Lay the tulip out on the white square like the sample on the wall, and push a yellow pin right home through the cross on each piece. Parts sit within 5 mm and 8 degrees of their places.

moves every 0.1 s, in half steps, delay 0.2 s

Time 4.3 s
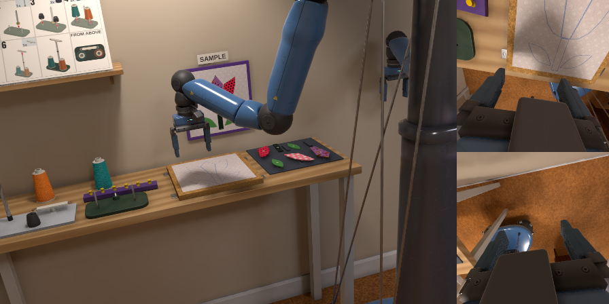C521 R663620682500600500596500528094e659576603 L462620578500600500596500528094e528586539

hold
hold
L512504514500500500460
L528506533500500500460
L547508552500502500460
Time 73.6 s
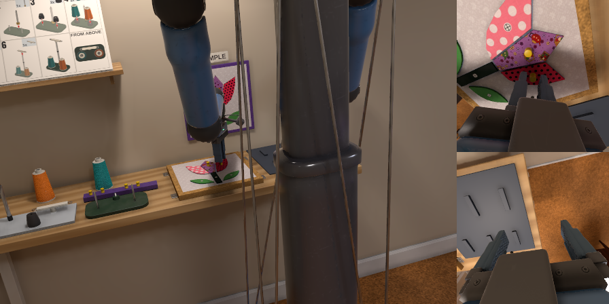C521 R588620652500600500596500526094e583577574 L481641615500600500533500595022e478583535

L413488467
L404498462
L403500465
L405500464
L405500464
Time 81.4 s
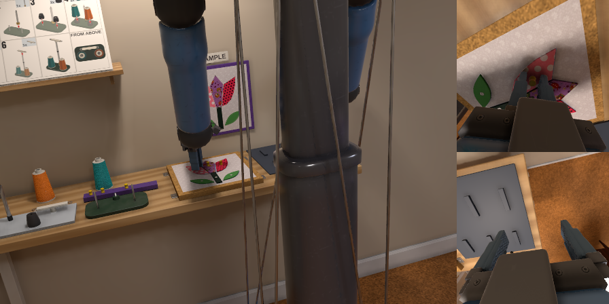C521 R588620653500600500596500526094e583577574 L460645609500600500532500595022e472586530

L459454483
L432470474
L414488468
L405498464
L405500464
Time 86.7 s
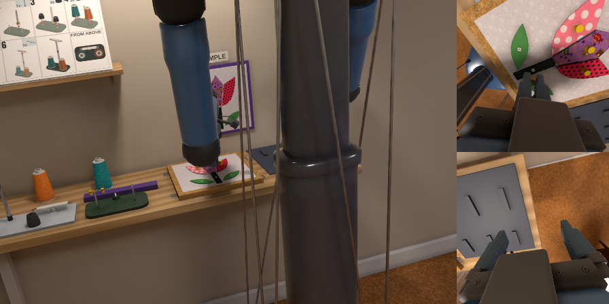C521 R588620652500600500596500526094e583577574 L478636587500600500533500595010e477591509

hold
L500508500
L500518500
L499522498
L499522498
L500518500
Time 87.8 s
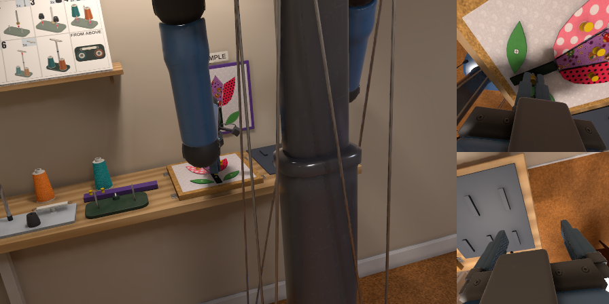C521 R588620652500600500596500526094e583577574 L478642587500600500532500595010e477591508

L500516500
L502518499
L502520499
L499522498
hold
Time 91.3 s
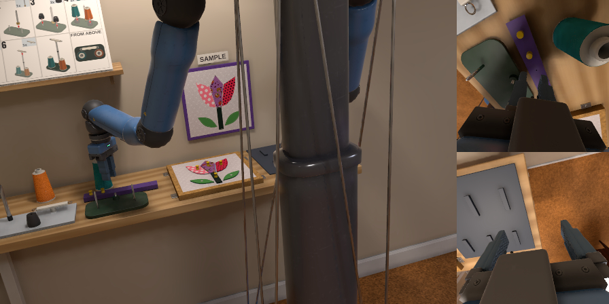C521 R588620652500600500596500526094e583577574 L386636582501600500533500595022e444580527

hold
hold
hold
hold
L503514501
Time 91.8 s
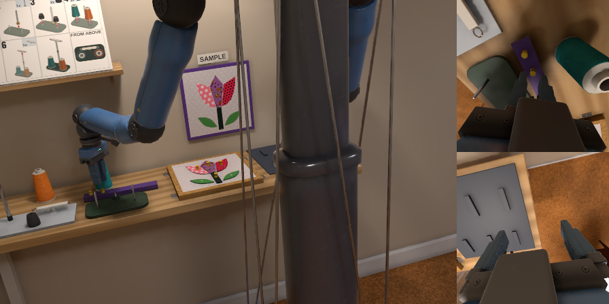C521 R588620652500600500596500526094e583577574 L380638581500600500533500595022e440578528

L503530501
L502536499
L500532500
L500518500
L500506500
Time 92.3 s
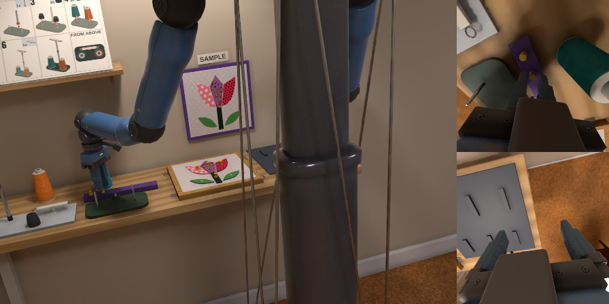C521 R588620652500600500596500526094e583577574 L381644581500600500533500595022e440578528

hold
hold
L502498499500500500478
hold
L500500500
hold
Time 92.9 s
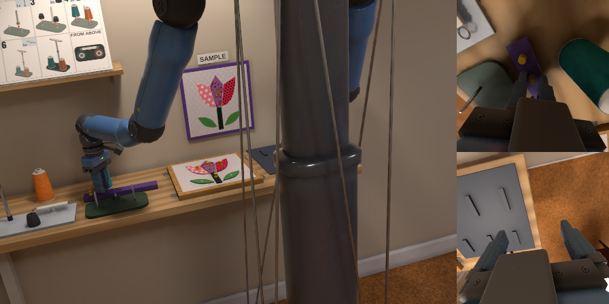C521 R588620652500600500596500526094e583577574 L381646581500600500533500595022e440578528

hold
hold
L500496500
L500484500
L500470500
L504450500
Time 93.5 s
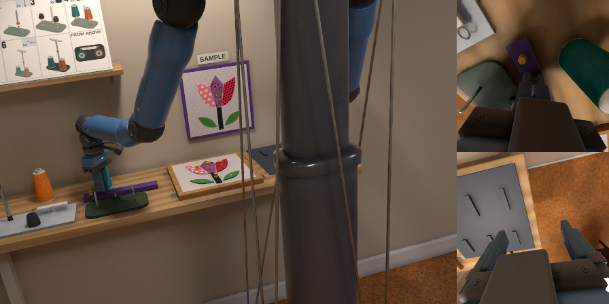C521 R588620652500600500596500526094e583577574 L381646581500600500533500595010e440578528

L513438500
L549450504
L587474506
L605492506
L609498506
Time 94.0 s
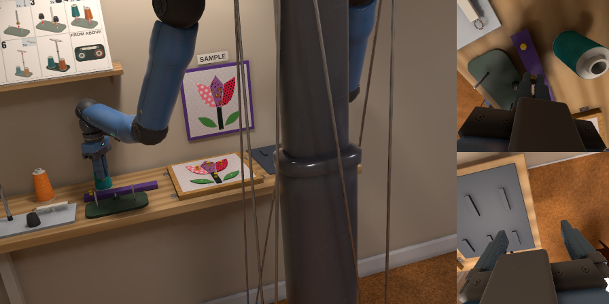C521 R588620652500600500596500526094e583577574 L386634582500600500532500595010e444580527

L609500506
L607502507
L606502508
L606502508
L607500507
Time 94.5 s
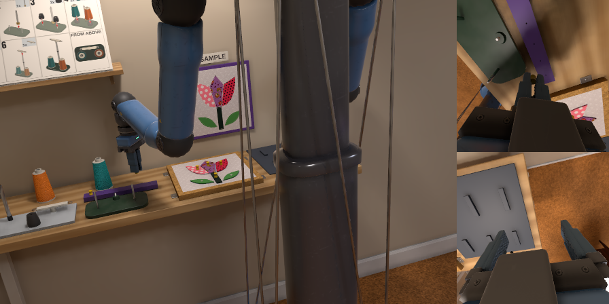C521 R588620652500600500596500526094e583577574 L415633584499600500533500595010e460588519

L607500507
L606500508
L606500508
L607500507
L607500507
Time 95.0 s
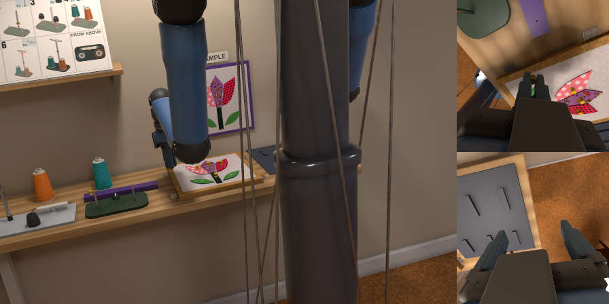C521 R588620652500600500596500526094e583577574 L444633586499600500532500595010e471590512

L606500508
L606502508
L606502508
L599504509
L575512506
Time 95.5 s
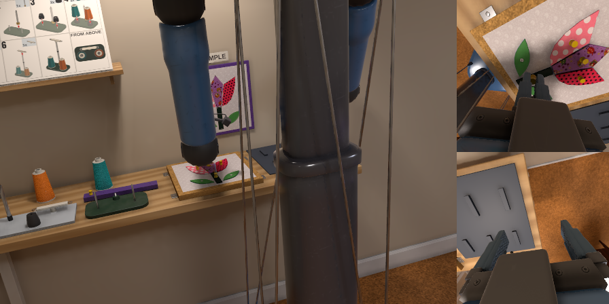C521 R588620652500600500596500526094e583577574 L476633588499600500532500595010e477591510

L547518505
L522514504
hold
hold
hold
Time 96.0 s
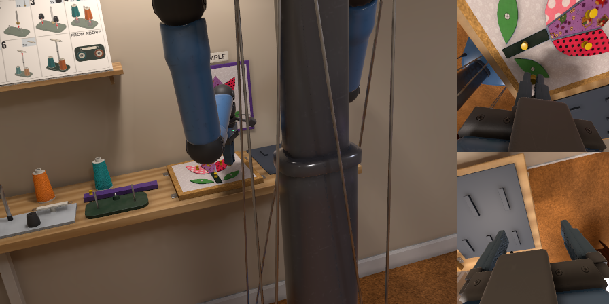C521 R588620652500600500596500526094e583577574 L491636589500600500532500595010e479591512

L499508498
L498518496
L499522498
L499522498
L500518500
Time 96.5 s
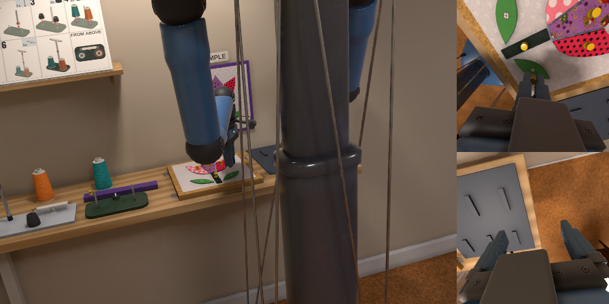C521 R588620652500600500596500526094e583577574 L491638589500600500532500595010e479591511

L500510500
L500508500
L499508498
L499510498
L500512500
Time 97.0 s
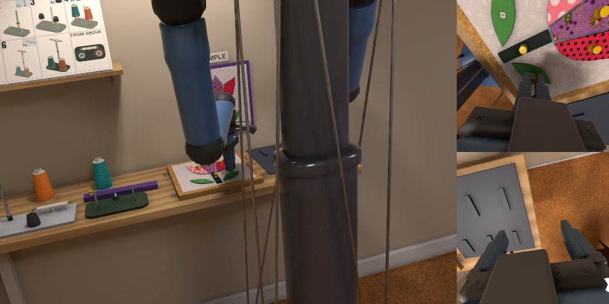C521 R588620652500600500596500526094e583577574 L491642589500600500532500595010e479591511

L500514500
L500516500
L500518500
L500516500
L500512500
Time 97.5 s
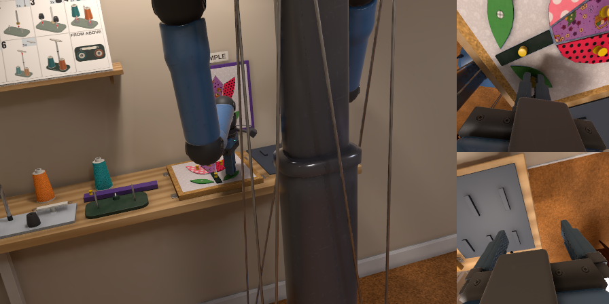C521 R588620652500600500596500526094e583577574 L491645589500600500532500595010e479591510

hold
hold
L500504500500500500510
L500502500500500500508
L500500500
L500498500
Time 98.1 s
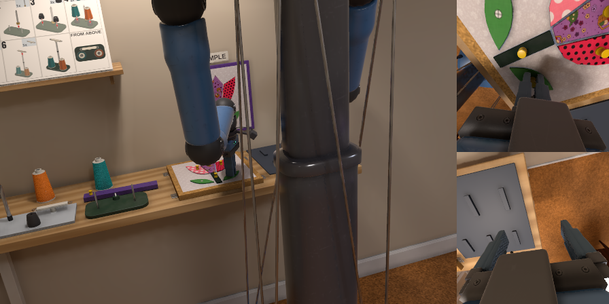C521 R588620652500600500596500526094e583577574 L491647589500600500532500595010e479591510

L500490500
L500478500
L500472500
L500474500
L500484500
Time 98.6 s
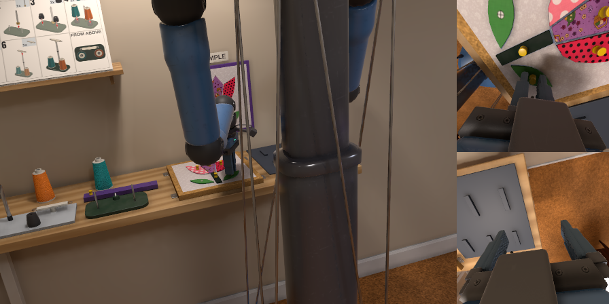C521 R588620652500600500596500526094e583577574 L491644589500600500532500595018e479591510

hold
hold
hold
L500500500500500500482
hold
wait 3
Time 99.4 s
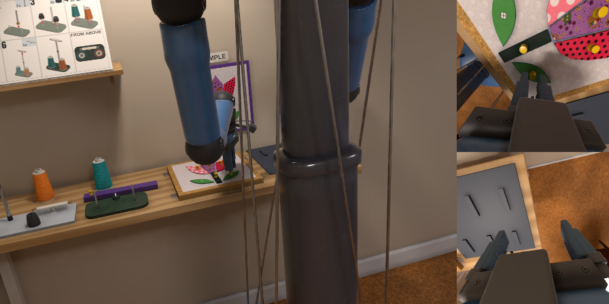C521 R588620652500600500596500526094e583577574 L491641589500600500532500595018e479591511

hold
L500502500
L500508500
L500512500
L500514500
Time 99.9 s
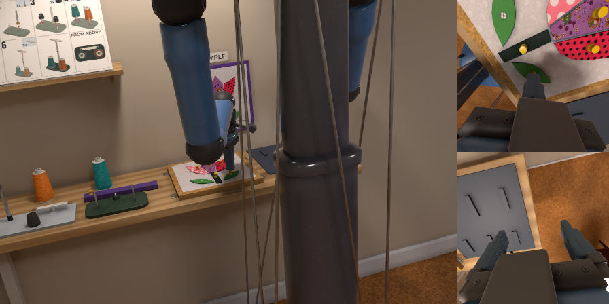C521 R588620652500600500596500526094e583577574 L491641589500600500532500595000e479591511

L500512500
L499512498
L499514498
hold
hold
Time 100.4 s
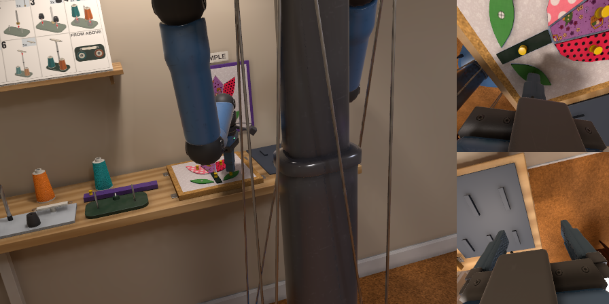C521 R588620652500600500596500526094e583577574 L491643589500600500532500595000e479591511

L499488498500500500522
L493464499
L461458498
L424470492
L403484487
L395494489
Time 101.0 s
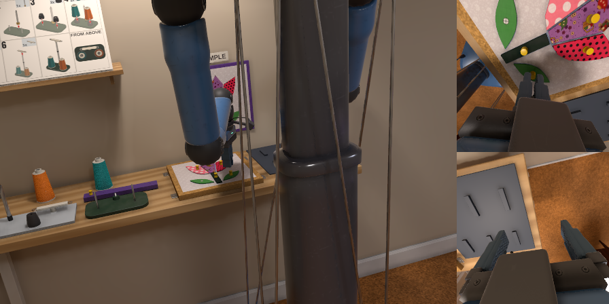C521 R588621653500600500596500526094e583577574 L487637589500600501533500595016e478591510

L392500491
L393500493
L394500492
L394500492
L392498491
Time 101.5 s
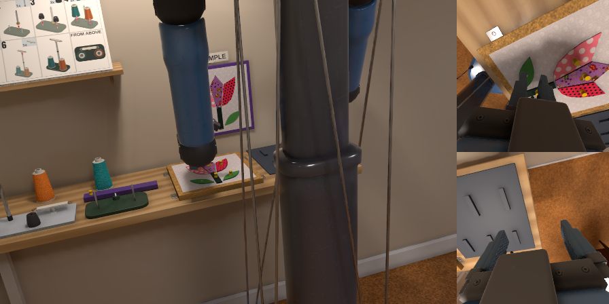C521 R588620652500600500596500526094e583577574 L459635586501600500532499595022e474591509

L392498491
L392500491
L392500491
L392498491
L393498493
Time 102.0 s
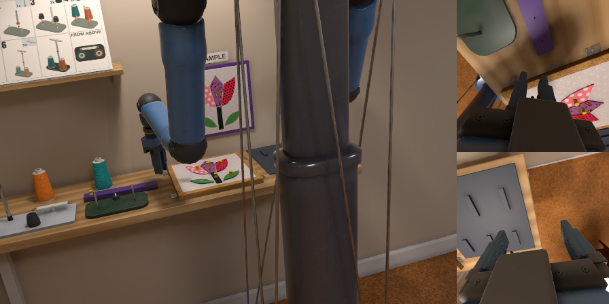C521 R588620652500600500596500526094e583577574 L430635584501600500532499595022e467590514

L394500492
L393500490
L393498490
L394498492
L396500491
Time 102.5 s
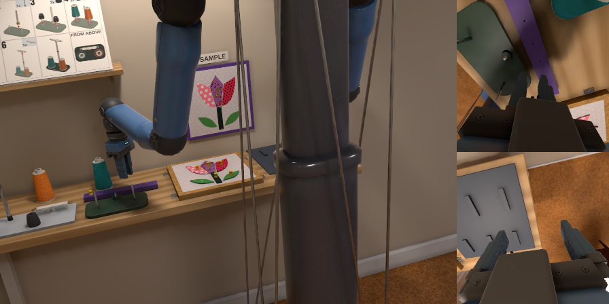C521 R588620652500600500596500526094e583577574 L400636581501600500533499595022e453585522

L401504491
L425510494
L453516497
L478512498
hold
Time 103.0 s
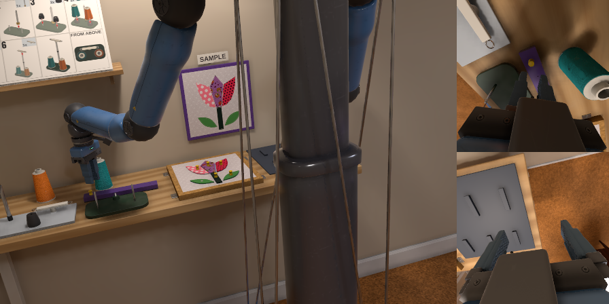C521 R588620652500600500596500526094e583577574 L374637579501600500532500595022e435575529

hold
hold
L503516501
L502532504
L501536502
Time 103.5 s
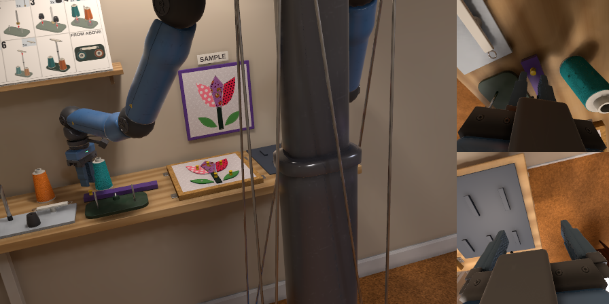C521 R588620652500600500596500526094e583577574 L371638579500600500533500595022e433574529

L500532500
L500518500
L500504500
hold
L502500499
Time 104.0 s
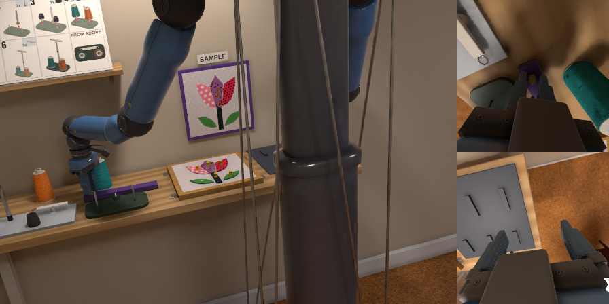C521 R588620652500600500596500526094e583577574 L371646579500600500533500595022e433573530

L502500499500500500478
hold
hold
hold
hold
hold
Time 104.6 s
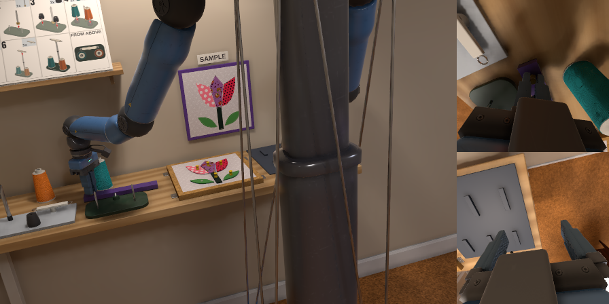C521 R588620652500600500596500526094e583577574 L371646579500600500533500595010e433573530

L500496500
L500486500
L500470500
L502450499
L509440500
L546452501
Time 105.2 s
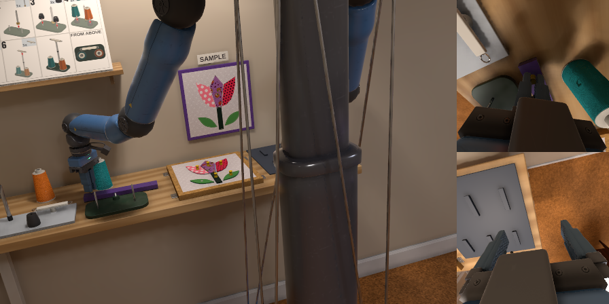C521 R588620652500600500596500526094e583577574 L371643579500600500533500595010e433574530

L582472502
L600488502
L606496503
L607502503
L606502503
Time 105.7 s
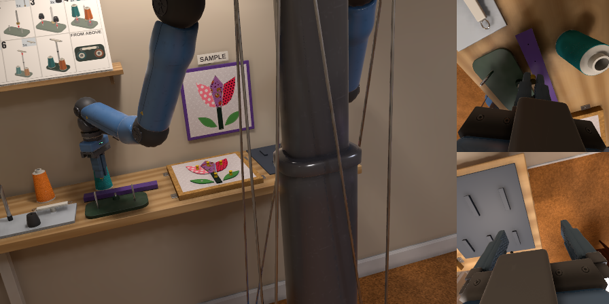C521 R588620652500600500596500526094e583577574 L386632580499600501532500595010e445581525

L603502503
L603502503
L604502504
L604500504
L605500502
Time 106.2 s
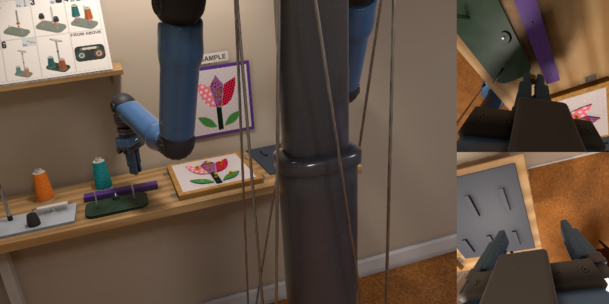C521 R588620652500600500596500526094e583577574 L415633581499600500532500595010e461588517

L603500503
L604500504
L604500504
L601504504
L594506503
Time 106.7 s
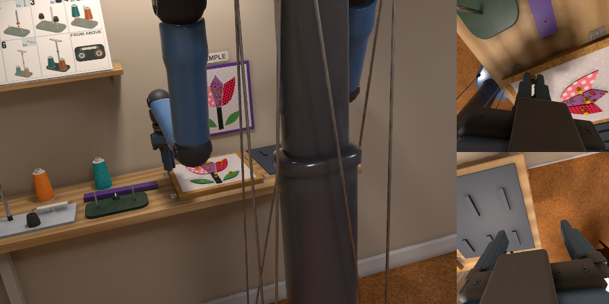C521 R588620652500600500596500526094e583577574 L444633582499600500532500595010e472591509

L571512501
L544518502
L522514502
hold
hold
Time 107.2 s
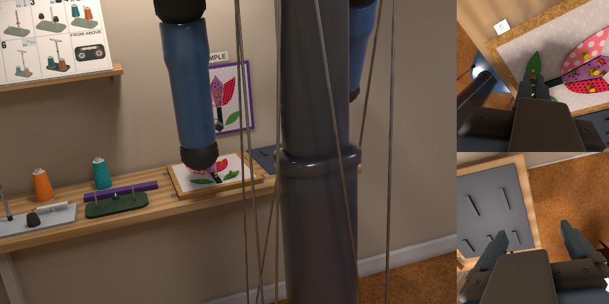C521 R588620652500600500596500526094e583577574 L465635582500600500532500595010e475592504

hold
L499508498
L498518496
L498524496
L500524500
